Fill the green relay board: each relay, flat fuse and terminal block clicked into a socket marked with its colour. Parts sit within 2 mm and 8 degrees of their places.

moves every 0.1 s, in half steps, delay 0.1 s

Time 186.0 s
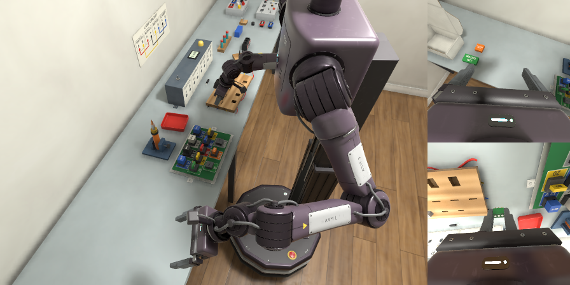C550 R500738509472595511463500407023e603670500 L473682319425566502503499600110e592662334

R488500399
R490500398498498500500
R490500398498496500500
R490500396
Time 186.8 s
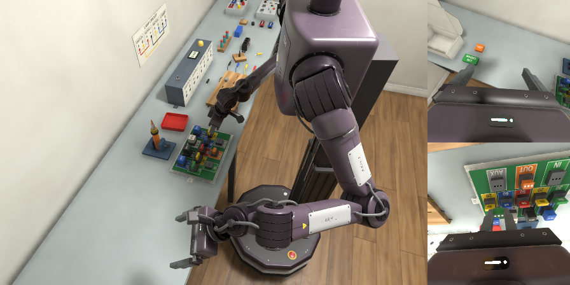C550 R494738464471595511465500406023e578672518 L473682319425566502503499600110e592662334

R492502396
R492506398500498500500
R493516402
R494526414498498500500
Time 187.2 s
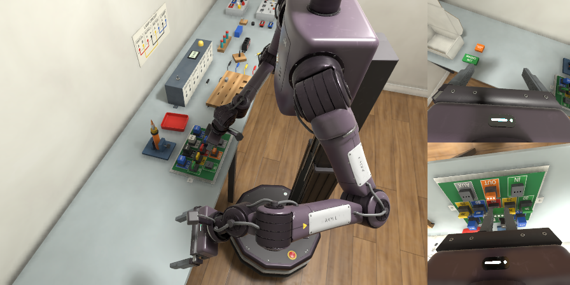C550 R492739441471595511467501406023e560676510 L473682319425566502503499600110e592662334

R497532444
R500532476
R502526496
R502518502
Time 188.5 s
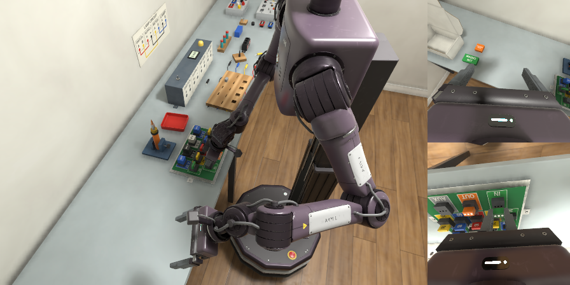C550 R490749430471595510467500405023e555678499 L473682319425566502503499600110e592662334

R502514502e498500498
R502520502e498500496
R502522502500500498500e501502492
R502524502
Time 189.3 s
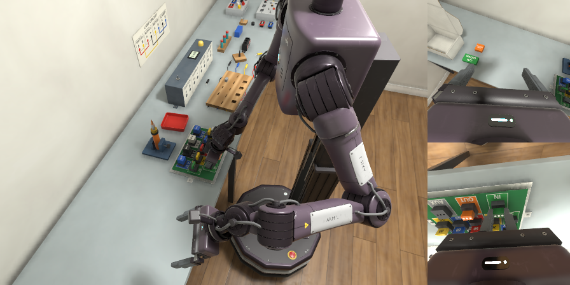C550 R490751430471595510467500406023e554678497 L474681319425566502503499600110e592662334

R502500502
R502496502
hold
hold
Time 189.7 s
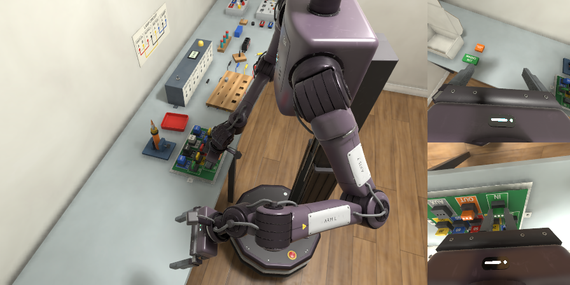C550 R490751430472595510467500406023e555678498 L473682319425566502503499600110e592662334

hold
hold
R502498502500498500511
R502500502
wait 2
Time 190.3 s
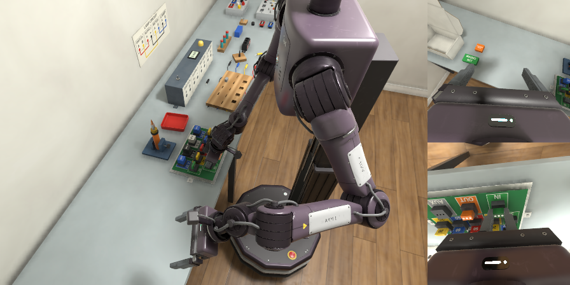C550 R490751430471595509468500405023e555678498 L473682319425566502503499600110e592662334

hold
hold
R502498502
R502494502
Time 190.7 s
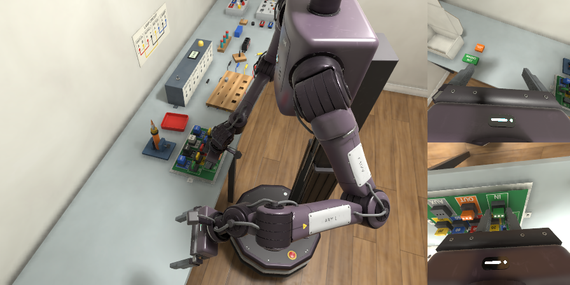C550 R490752430472595510468500405034e555678498 L473682319425566502503499600110e592662334

R502478502
R503460506500500500504
R505448530
R510444557500502500500
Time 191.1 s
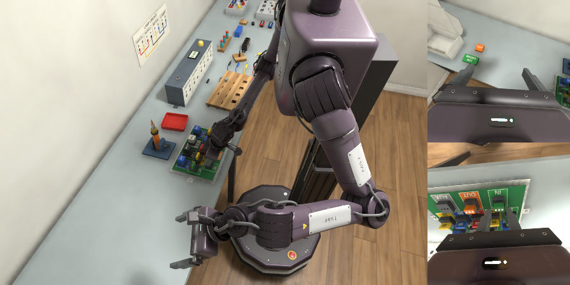C550 R491745431472595509468500405034e555678500 L473682319425566502503499600110e592662334

R514460583
R516478599
R518490607500502500500
R518496607
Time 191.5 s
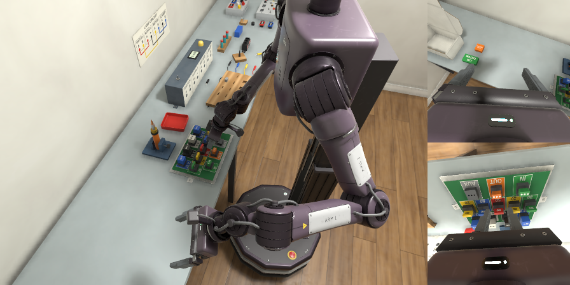C550 R493738450472595509467500406038e564675512 L473682319425566502503499600110e592662334

R516500605500502500500
R516500605
R516500607502502500500
R514500607502504502500e579480482
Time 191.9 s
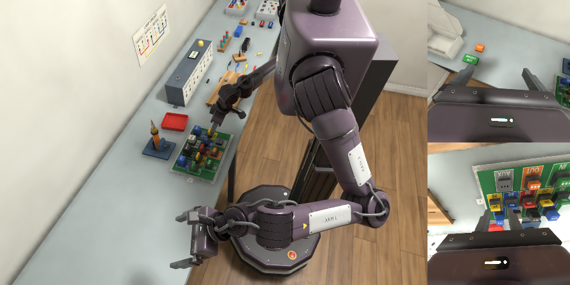C550 R497737474472596510466500406038e585671517 L473682319425566502503499600110e592662334

R514500607e571484467
R515500609500502500500e561492450
R515498611500504500500e544500439
R517498609
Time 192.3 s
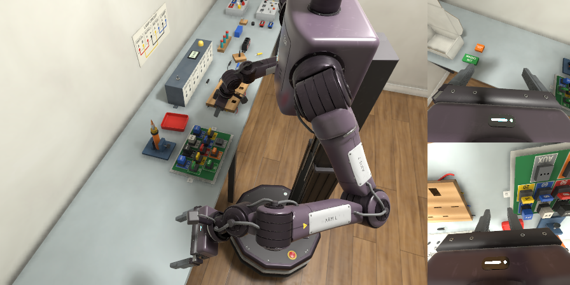C550 R501738497472596510464499407038e602668508 L473682319425566502503499600110e592662334

R517500609502502500500
R519500609
R518500607500502500500
R516500607500504500500
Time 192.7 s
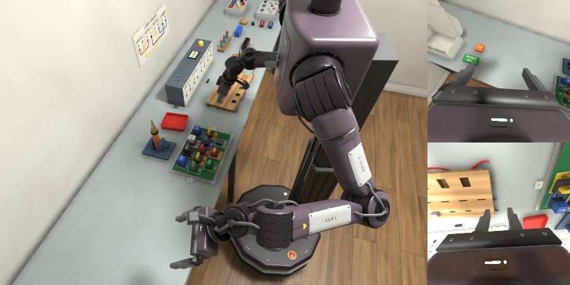C550 R505738521472595511463500407038e604670496 L473682319425566502503499600110e592662334

R516498607
R516498607500502498500
R516500607
R518502607502502500500
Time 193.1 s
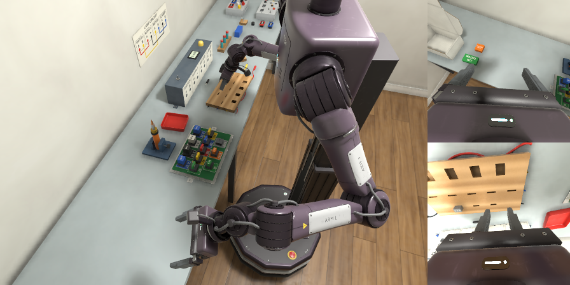C550 R508738544473596511461500408038e596673497 L473682319425566502503499600110e592662334

R518504605502504500500
R516508603
R515520591
R513532577
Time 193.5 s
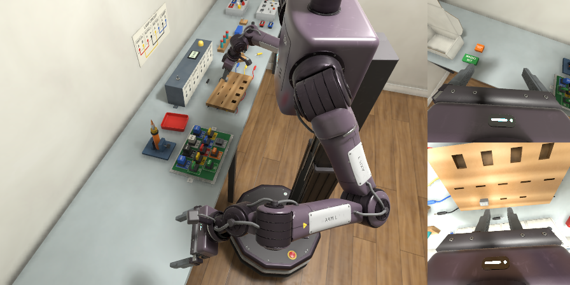C550 R512740568473596512460500408038e591672509 L473682319425566502503499600110e592662334

R508532545
R506524516
R504512500
R502502498
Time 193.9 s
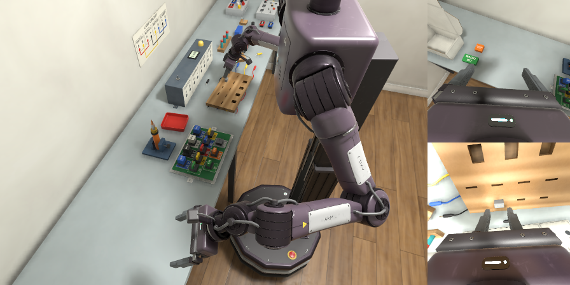C550 R513746576473596512460500408038e588670516 L473681320425566502503500600110e592662334

hold
hold
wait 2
R502498498
hold
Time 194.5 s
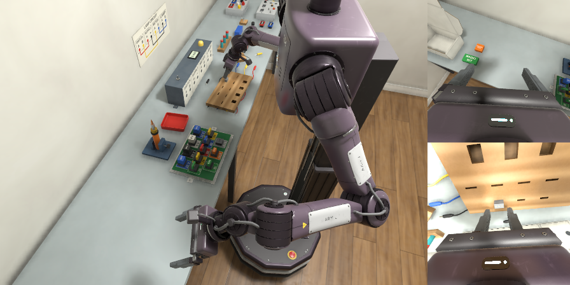C550 R513746576473596512460500408038e588670516 L473682320425566502503499600110e592662334

R502498498
hold
hold
R500512500
R500522500
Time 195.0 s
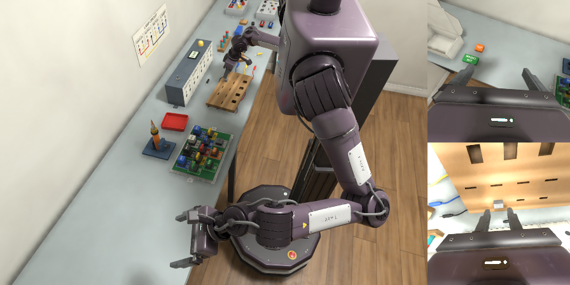C550 R513746576473596512460500408038e588670515 L473682319425566502503499600110e592662334

R502528500
R502528500
R502522500
R502514500
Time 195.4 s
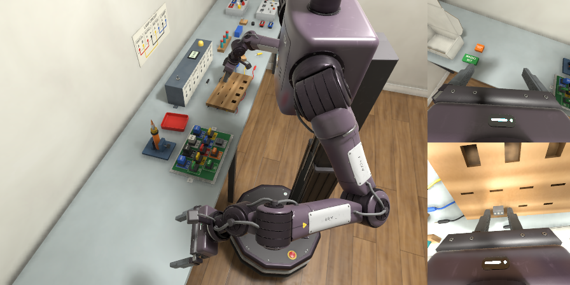C550 R513753576473596512460500408038e587671516 L473682320425566502503499600110e592662334

hold
hold
R502498500498500500500
R502500500498500500474
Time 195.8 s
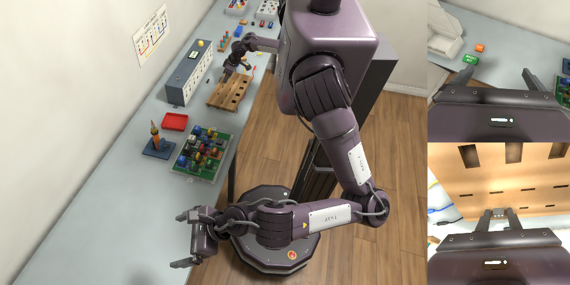C550 R513754576473596512460500408038e587671516 L473681319425566502503499600110e592662334

hold
hold
hold
hold
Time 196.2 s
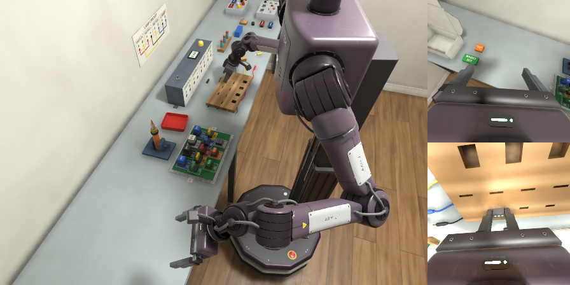C550 R513754576473596511460500408024e586671516 L473681320425566502503500600110e592662334

hold
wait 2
R502480500
R501458494
R499442474
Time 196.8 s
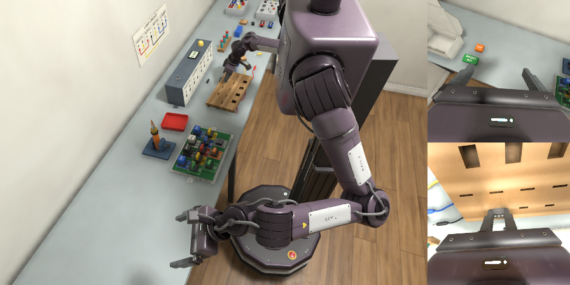C550 R513753576473596511460500408023e587671516 L473682320425566502503499600110e592662334

R497434448
R495446422500498500500
R493468404
R492484396500498500500
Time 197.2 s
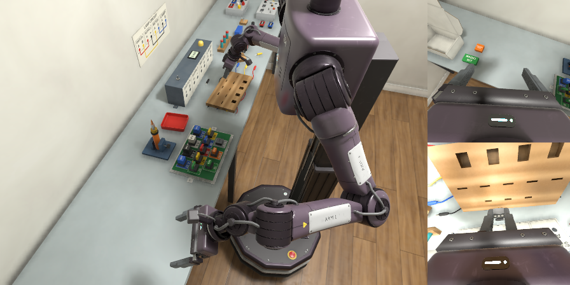C550 R512740565473596512460500408023e591672510 L473681320425566502503500600110e592662334

R492492394500496500500
R492498394
R492500396498498500500
R492500396
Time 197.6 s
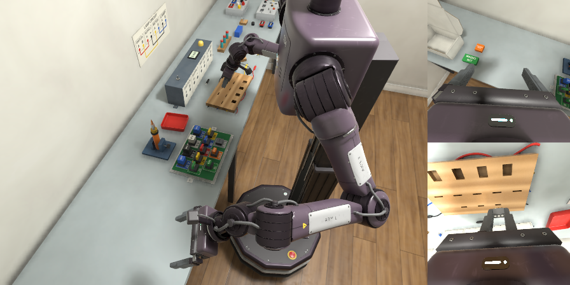C550 R509738542473596511462500408023e598673498 L473682319425566502503499600110e592662334

R492500394500496500500
R492500396500496502500
R492500398
R492500398498498500500
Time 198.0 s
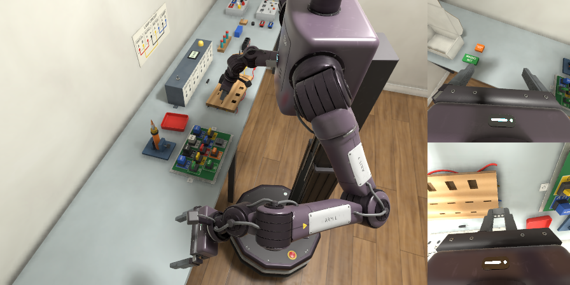C550 R507738518473596511464500407023e606669494 L473682319425566502503499600110e592662334

R492500396498496500500
R490500396
R492500396500498500500
R492502394500498500500
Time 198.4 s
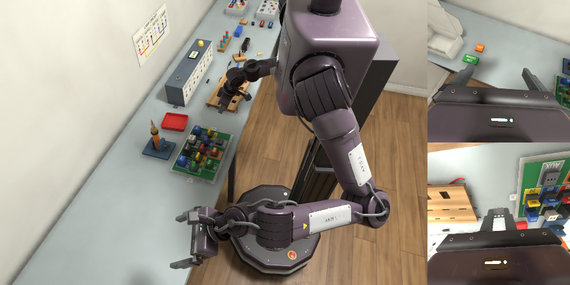C550 R504738495473596510465500406023e606666505 L473682319425566502503499600110e592662334

R492508394498498500500
R494518400498498500500
R497528410
R500534440
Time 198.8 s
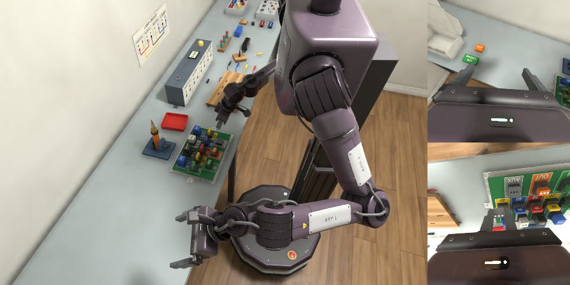C550 R502740472473596510467500406023e589669518 L473682319425566502503499600110e592662334

R501534470498498500500
R503526490
R504518498
R504510500
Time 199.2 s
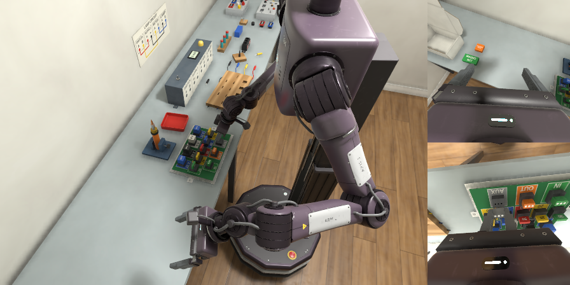C550 R501747464473596509467500406023e582672516 L473682319425566502503499600110e592662334

hold
hold
hold
hold
hold
